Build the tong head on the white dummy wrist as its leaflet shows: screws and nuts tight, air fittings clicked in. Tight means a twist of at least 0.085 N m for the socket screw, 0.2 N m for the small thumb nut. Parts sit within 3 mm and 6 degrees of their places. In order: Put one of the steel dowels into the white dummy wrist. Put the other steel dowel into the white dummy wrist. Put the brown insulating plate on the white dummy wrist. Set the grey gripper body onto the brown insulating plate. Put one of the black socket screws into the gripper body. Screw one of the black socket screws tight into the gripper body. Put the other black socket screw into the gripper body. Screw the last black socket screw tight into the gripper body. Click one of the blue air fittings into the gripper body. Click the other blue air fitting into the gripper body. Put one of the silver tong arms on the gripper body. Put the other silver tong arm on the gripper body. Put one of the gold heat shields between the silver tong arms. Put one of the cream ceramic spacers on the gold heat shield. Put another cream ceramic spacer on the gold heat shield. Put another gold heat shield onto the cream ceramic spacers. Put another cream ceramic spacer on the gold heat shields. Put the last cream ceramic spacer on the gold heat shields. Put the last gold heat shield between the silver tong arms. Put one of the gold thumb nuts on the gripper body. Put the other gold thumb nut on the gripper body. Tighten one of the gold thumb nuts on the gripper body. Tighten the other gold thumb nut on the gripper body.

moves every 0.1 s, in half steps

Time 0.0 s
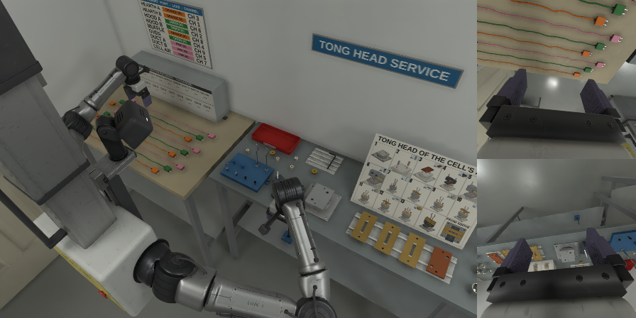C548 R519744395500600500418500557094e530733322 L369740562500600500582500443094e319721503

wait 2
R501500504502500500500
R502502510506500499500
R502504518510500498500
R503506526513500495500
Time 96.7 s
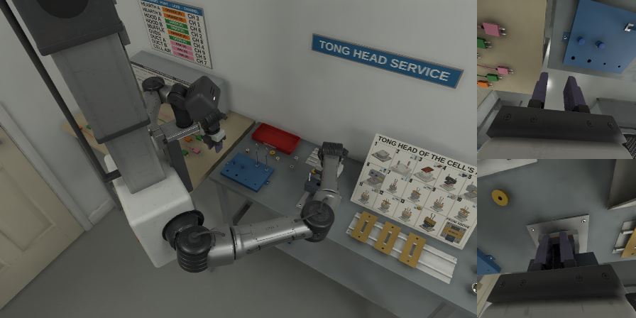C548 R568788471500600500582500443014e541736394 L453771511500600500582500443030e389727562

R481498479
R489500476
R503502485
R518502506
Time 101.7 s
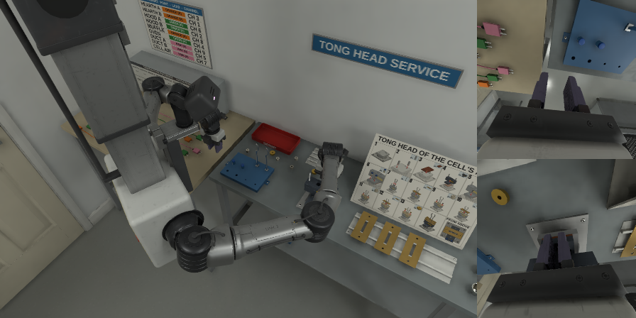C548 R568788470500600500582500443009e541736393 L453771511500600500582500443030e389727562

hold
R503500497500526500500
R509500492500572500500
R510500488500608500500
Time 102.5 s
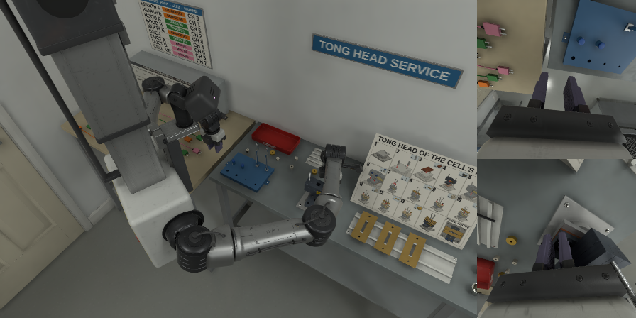C548 R570788467500600501509501400015e542737390 L453771511500600500582500443030e389727562

R500500500498502500500
hold
hold
hold
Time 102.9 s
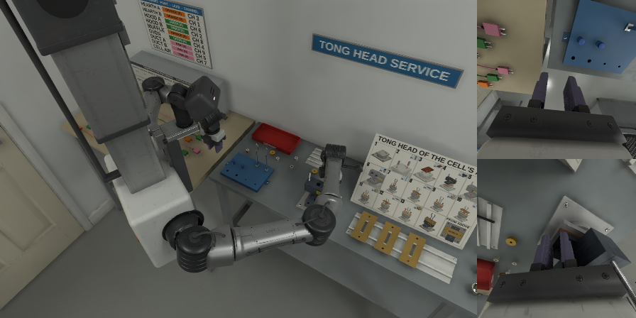C548 R570788467500600500508500400016e542737391 L453771511500600500582500443030e390727562

hold
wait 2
R500480500 L520514496
R500458500 L541530491
R502440500 L568550485
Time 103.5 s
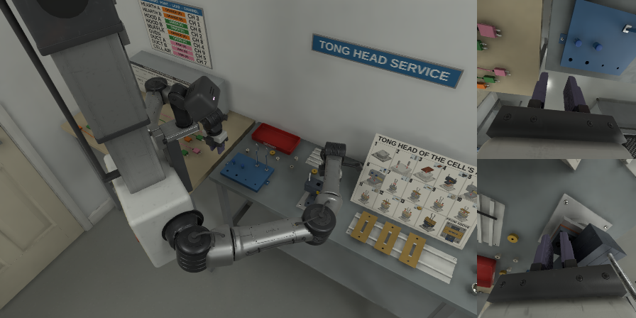C548 R570786467500600500509500400016e542735391 L456773511500600500582500443030e394728562

R505436497 L582560480
R517440486 L586564480
R533448471500500500510 L580562481
R550454448 L564548484
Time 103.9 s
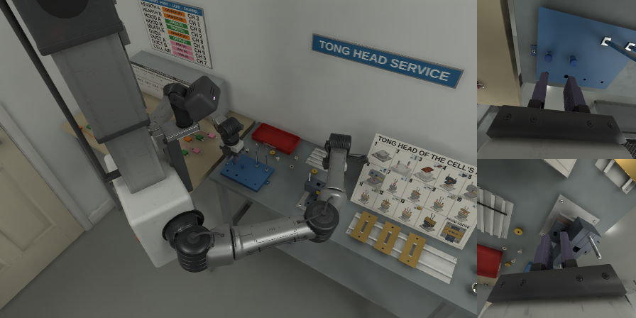C548 R572773466500600500509500400016e543729389 L472785507500600500582500443030e412736560

R560454434 L545534488
R561456422 L523518495
R554462417
R547466412
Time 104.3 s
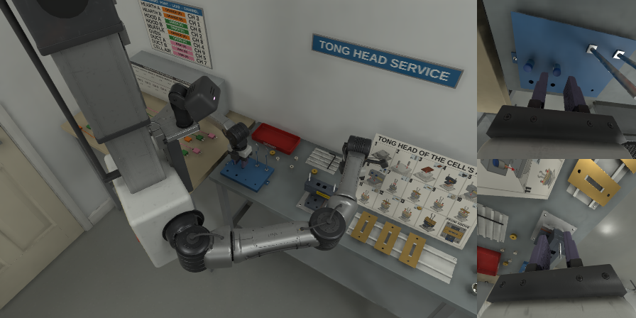C548 R585763450500600500509500400026e546724378 L480791505500600500582500443030e418739558

R542468407
R534470403
R528472400
R519476398
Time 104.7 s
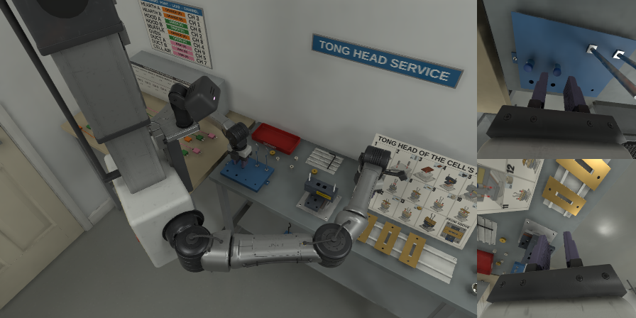C548 R593757430500600500509500400026e546722363 L480791505500600500582500443030e417739558

R511482397
R501490402
R495498411
R493510438
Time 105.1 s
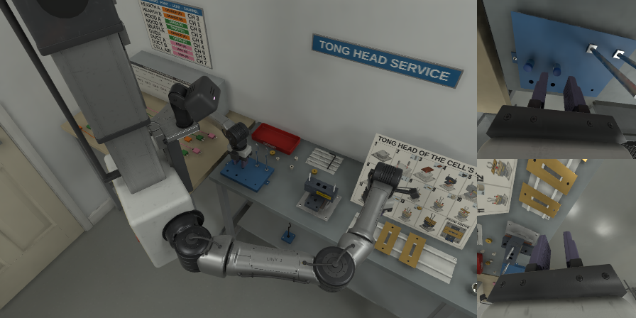C548 R594754410500600500509500400026e544721346 L480791505500600500582500443030e417739558

R494518462
R495514485
hold
hold
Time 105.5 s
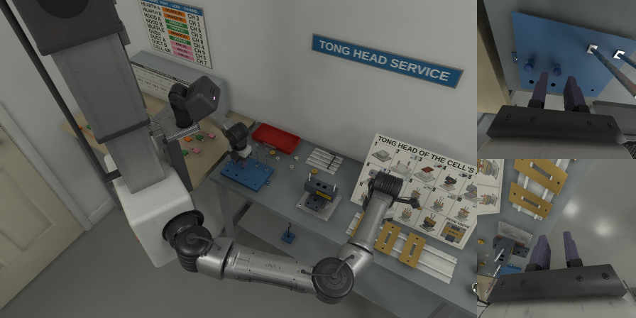C548 R593757405500600500509500400026e543722341 L480791505500600500582500443030e417739558

hold
L500520500
L500538500
L498542500
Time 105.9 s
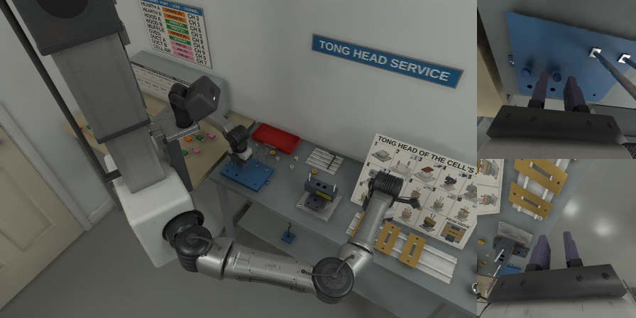C548 R593757405500600500509500400026e543722341 L480796505500600500582500443030e417741557

L498532500
L500518500
hold
hold
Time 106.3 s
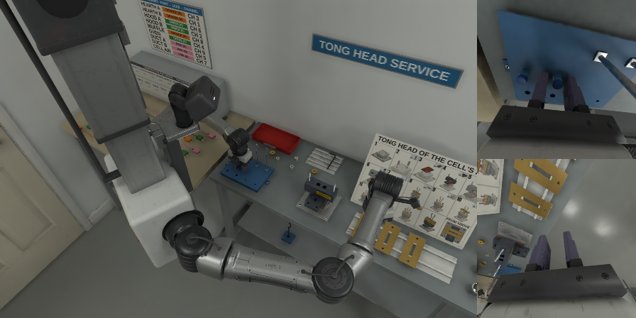C548 R593757405500600500509500400026e543722341 L480799505500600500582500443030e417743557

L500500500500500500470
R500502500
hold
hold
hold
